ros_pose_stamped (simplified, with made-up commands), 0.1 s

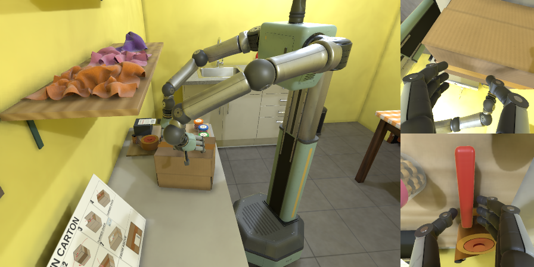R 615 -350 49, 17 -2 -98, 21 98 2, 37, tips 0 -29 145, 23 27 147, 0 26 147, -23 27 147. L 588 67 227, -47 -55 -69, 86 -46 -21, 72, tips 0 46 145, 23 -45 147, 0 -44 147, -23 -44 147. Base. Camera 870 862 786, -33 -80 -50, -92 38 -1
right_pose: {position: {x: 0.6148, y: -0.3501, z: 0.0491}, orientation: {x: 0.107, y: 0.990, z: 0.001, w: 0.087}}
right_gripper: {position: 0.0374}
right_thumb: {thumb_x: 0.0000, thumb_y: -0.0288, thumb_z: 0.1450}
right_index: {index_x: 0.0230, index_y: 0.0271, index_z: 0.1472}
right_middle: {middle_x: 0.0000, middle_y: 0.0264, middle_z: 0.1467}
right_ring: {ring_x: -0.0230, ring_y: 0.0267, ring_z: 0.1469}
left_pose: {position: {x: 0.5881, y: 0.0672, z: 0.2270}, orientation: {x: 0.768, y: 0.506, z: -0.376, w: 0.111}}
left_gripper: {position: 0.0724}
left_thumb: {thumb_x: 0.0000, thumb_y: 0.0462, thumb_z: 0.1448}
left_index: {index_x: 0.0230, index_y: -0.0445, index_z: 0.1467}
left_middle: {middle_x: 0.0000, middle_y: -0.0439, middle_z: 0.1468}
left_ring: {ring_x: -0.0230, ring_y: -0.0439, ring_z: 0.1467}
base: {forward: 0.0000, left: 0.0000, turn_left: 0.000}

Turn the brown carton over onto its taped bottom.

right_pose: {position: {x: 0.6143, y: -0.3497, z: 0.0557}, orientation: {x: 0.107, y: 0.990, z: 0.001, w: 0.087}}
right_gripper: {position: 0.0427}
right_thumb: {thumb_x: 0.0000, thumb_y: -0.0327, thumb_z: 0.1450}
right_index: {index_x: 0.0230, index_y: 0.0311, index_z: 0.1472}
right_middle: {middle_x: 0.0000, middle_y: 0.0304, middle_z: 0.1467}
right_ring: {ring_x: -0.0230, ring_y: 0.0307, ring_z: 0.1469}
left_pose: {position: {x: 0.5879, y: 0.0670, z: 0.2272}, orientation: {x: 0.768, y: 0.506, z: -0.376, w: 0.111}}
left_thumb: {thumb_x: 0.0000, thumb_y: 0.0464, thumb_z: 0.1449}
left_index: {index_x: 0.0230, index_y: -0.0450, index_z: 0.1467}
left_middle: {middle_x: 0.0000, middle_y: -0.0438, middle_z: 0.1468}
left_ring: {ring_x: -0.0230, ring_y: -0.0443, ring_z: 0.1467}
base: {forward: 0.0000, left: -0.0001, turn_left: 0.000}
